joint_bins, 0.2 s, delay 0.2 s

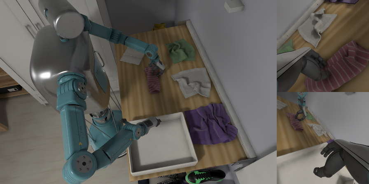R joints 21 90 -57 128 39 -22 41, 340 -318 936, 1 10 -99, 91 42 5, 50, tips 15 14 124, 21 79 125, 4 80 125. L joints 42 20 -55 75 36 -73 36, 471 130 809, -41 0 -91, -91 11 41, 20, tips 15 -29 124, 21 -64 125, 4 -64 125. Torso joints 391. Base. Camera 305 -713 1915, 1 55 -84, 98 -18 -11

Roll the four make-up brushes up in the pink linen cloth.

128 128 128 128 128 128 128 135 128 128 128 128 128 128 128 128 128 120 134 128 142 116 137 138 44 128 128 128 128 128 128 128 128 128 128 128 128 128
